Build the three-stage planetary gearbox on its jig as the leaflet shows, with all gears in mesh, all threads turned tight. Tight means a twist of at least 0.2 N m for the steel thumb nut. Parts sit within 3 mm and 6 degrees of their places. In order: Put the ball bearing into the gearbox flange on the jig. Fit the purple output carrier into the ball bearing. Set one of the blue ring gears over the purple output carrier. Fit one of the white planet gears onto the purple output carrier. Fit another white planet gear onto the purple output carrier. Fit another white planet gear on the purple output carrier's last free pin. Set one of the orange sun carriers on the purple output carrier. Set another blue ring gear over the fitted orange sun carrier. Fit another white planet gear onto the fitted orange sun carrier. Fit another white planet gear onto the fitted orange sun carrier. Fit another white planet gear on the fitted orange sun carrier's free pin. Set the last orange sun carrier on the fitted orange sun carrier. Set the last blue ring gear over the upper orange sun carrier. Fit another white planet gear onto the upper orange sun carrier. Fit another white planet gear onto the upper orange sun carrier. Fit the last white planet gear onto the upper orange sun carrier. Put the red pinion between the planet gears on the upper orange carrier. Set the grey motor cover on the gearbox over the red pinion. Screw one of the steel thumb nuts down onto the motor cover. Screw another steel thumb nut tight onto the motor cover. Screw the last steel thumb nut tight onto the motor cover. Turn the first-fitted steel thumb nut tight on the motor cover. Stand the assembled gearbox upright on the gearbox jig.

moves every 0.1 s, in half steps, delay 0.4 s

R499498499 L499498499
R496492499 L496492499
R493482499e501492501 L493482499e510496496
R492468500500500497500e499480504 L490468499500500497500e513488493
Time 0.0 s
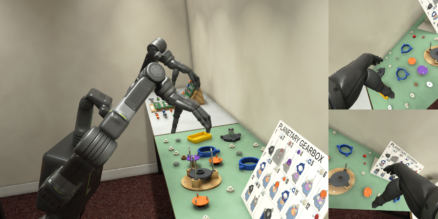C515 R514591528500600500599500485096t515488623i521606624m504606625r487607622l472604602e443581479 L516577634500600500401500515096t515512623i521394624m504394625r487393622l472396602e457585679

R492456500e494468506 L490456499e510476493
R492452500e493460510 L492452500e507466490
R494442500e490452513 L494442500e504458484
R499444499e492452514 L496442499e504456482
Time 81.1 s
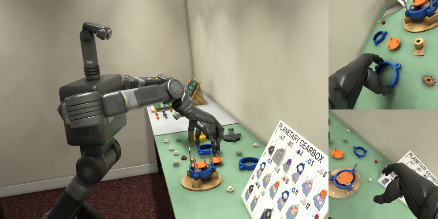C515 R527606531500600501599500513077t515501625i524593626m506593625r491540566l479539560e441553478 L534650632500600500424500565082t515500624i524404625m506404625r490459559l478460553e492585722

R533502477499508499500 Lr500499499
R515500490
hold
hold
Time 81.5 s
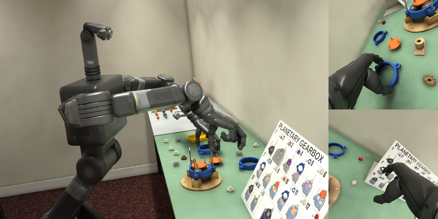C515 R542607518499600501600501494077t515501625i524593626m506593625r491540566l479539560e448554481 L534650632500600500424500565082t515500624i524404625m506404625r490458557l478458551e492585722

hold
hold
hold
Ri500501500m500499500
Rt500497500i498504500m499487497
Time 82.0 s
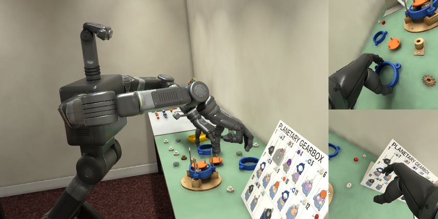C515 R546608516500600500600500492077t515501625i524593626m506593625r491540566l479539560e451554482 L534650632500600500424500565082t515500624i524404625m506404625r490457556l478458551e492585722

Rt500492500i495509500m499464482
Rt500489499i493511499m499457463
Rt500491498i494508498m501467454
hold
Ri498502499m501496485
Rm500499496
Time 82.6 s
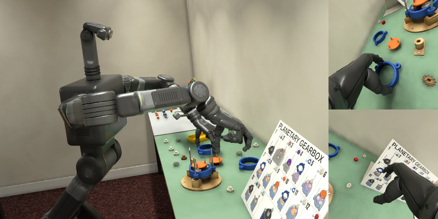C515 R546608516500600500600500492075t515497625i522598626m505577621r491540566l479539560e451554482 L534650632500600500424500565082t515500624i524404625m506404625r490457556l478458551e492585722

Rt500499500
hold
L499494499
L497478494500498500500
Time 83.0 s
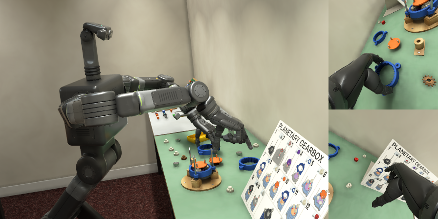C515 R546608516500600500600500492071t515489623i516606624m506544576r491540566l479539560e451554482 L534650632500600500424500565082t515500624i524404625m506404625r490457556l478458551e492585722

L495462482
L489448456500496500500
L483442428500494500500e550494451
R499498499 L478436404500490500500e569494425
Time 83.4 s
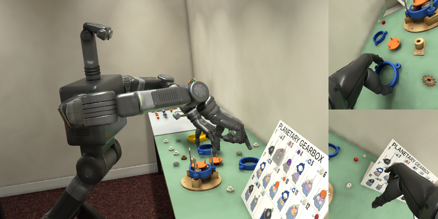C515 R546608516500600500600500492071t515488623i515603625m506544575r491540566l479539560e451554482 L534649632500600500424500565082t515500624i524404625m506404625r490457556l478458551e492585722

L478432393501488499500
L477432389501488499500
L476430386500486500500
L475430387500486500500e562476369
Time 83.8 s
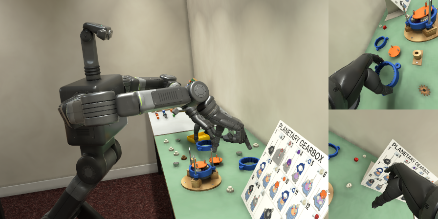C515 R546608516500600500600500492071t515488623i515603625m506544575r491540566l479539560e451554482 L532641624500600500422500563082t515500624i524404625m506404625r490457556l478458551e497584717

L474432386500486500500e552466365
L474436386499488499500
L475446385500488500500
L476460386500490500500
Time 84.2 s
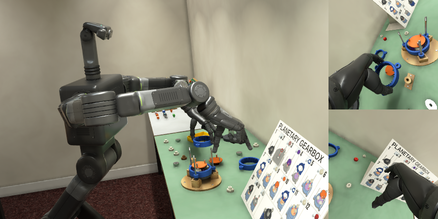C515 R546608516500600500600500492071t515488623i515603625m506544575r491540566l479539560e451554482 L528627602500600500417500556082t515500624i524404625m506404625r490457556l478458551e512583695

L478484399500492500500
L483516431499494499500t501482501e496502424
L491536466
L497532492499498499500
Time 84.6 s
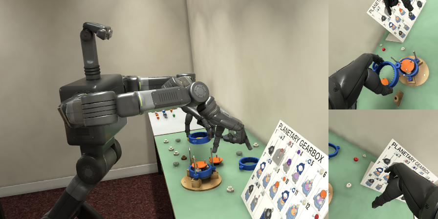C515 R546608516500600500600500492071t515488623i515603625m506544575r491540566l479539560e451554482 L523615579500600500412500548082t515500624i524404625m506404625r490457556l478458551e520576667

L499516501
hold
hold
hold
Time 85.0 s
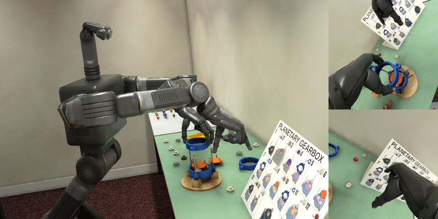C515 R546608515500600500600500492071t515488623i515603625m506544575r491540566l479539560e451554482 L520617563500600501410500544082t515501624i524404625m506404625r490457556l478458551e520576650

hold
L499498504
hold
L500498506
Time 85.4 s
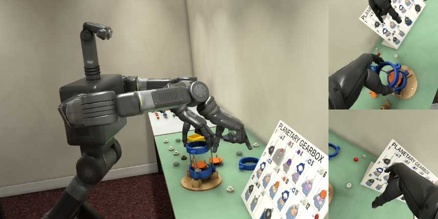C515 R546608516500600500600500492071t515488623i515603625m506544575r491540566l479539560e451554482 L520619563500600500410500543082t515501624i524404625m506404625r490457556l478458551e520578650

L499498504
hold
hold
hold
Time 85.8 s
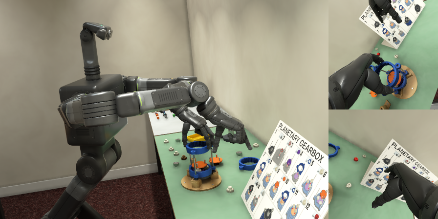C515 R546608516500600500600500492071t515488623i515603625m506544575r491540566l479539560e451554482 L520619563500600500410500543082t515501624i524404625m506404625r490457556l478458551e520578650

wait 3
L500498503
L502500504501500501500
L502504504
L499508504
L497512503
L497514503
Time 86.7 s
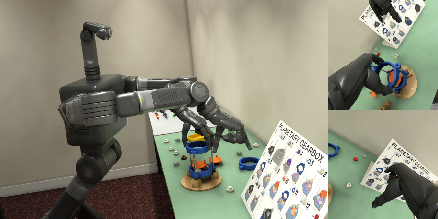C515 R546608516500600500600500492071t515488623i515603625m506544575r491540566l479539560e451554482 L520619563500600500410500543082t515501624i524404625m506404625r490457556l478458551e520578650

L499520501
L500530503
L500546503
L499558504
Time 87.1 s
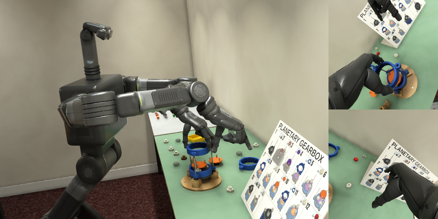C515 R546608516500600500600500492071t515488623i515603625m506544575r491540566l479539560e451554482 L520621563500600501410499543082t515501624i524404625m506404625r490457556l478458551e520579650

L499552501
L499536501e497516503
L499520501e499506501
L500510503
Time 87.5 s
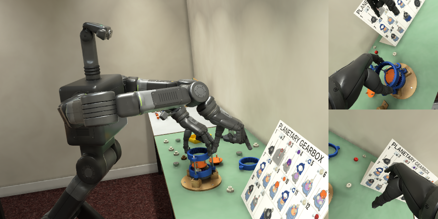C515 R546608516500600500600500492071t515488623i515603625m506544575r491540566l479539560e451554482 L520628563500600501410499543082t515501624i524404625m506404625r490457556l478458551e519583651

hold
hold
hold
Rt500505501i500494501 Lt500490501i499505501m500505500
